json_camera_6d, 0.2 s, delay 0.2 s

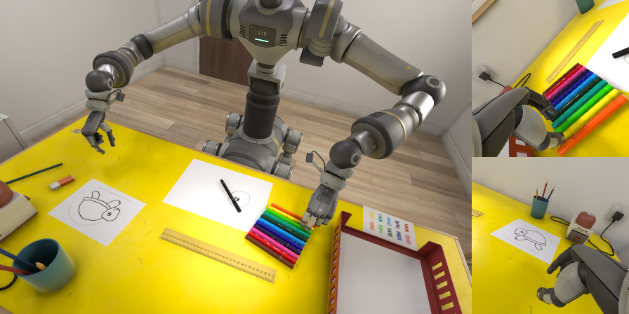R -413 -32 754, 24 79 56, -44 60 -67, 15, tips 13 20 104, 13 60 106, 5 36 62, -8 34 56, -18 33 50. L 198 172 646, -9 73 67, 50 -55 67, 28, tips 12 -19 105, 20 -59 106, 5 -59 105, -9 -34 55, -18 -33 50. Camera 1330, 9 -74 -67
{"right": {"position": [-0.413, -0.032, 0.754], "rotation": [0.866, 0.090, -0.491, -0.440, 0.601, -0.667], "gripper": 0.015, "thumb": [0.013, 0.020, 0.104], "index": [0.013, 0.060, 0.106], "middle": [0.005, 0.036, 0.062], "ring": [-0.008, 0.034, 0.056], "little": [-0.018, 0.033, 0.050]}, "left": {"position": [0.198, 0.172, 0.646], "rotation": [-0.859, -0.400, 0.321, 0.504, -0.549, 0.666], "gripper": 0.028, "thumb": [0.012, -0.019, 0.105], "index": [0.020, -0.059, 0.106], "middle": [0.005, -0.059, 0.105], "ring": [-0.009, -0.034, 0.055], "little": [-0.018, -0.033, 0.050]}}

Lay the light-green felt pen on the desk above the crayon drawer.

{"right": {"position": [-0.413, -0.032, 0.754], "rotation": [0.866, 0.090, -0.491, -0.440, 0.601, -0.667], "gripper": 0.015, "thumb": [0.013, 0.020, 0.104], "index": [0.013, 0.060, 0.106], "middle": [0.005, 0.036, 0.062], "ring": [-0.008, 0.034, 0.056], "little": [-0.018, 0.033, 0.050]}, "left": {"position": [0.204, 0.180, 0.650], "rotation": [-0.858, -0.399, 0.323, 0.505, -0.549, 0.665], "gripper": 0.028, "thumb": [0.012, -0.019, 0.105], "index": [0.020, -0.059, 0.106], "middle": [0.005, -0.060, 0.105], "ring": [-0.009, -0.034, 0.056], "little": [-0.018, -0.033, 0.050]}}
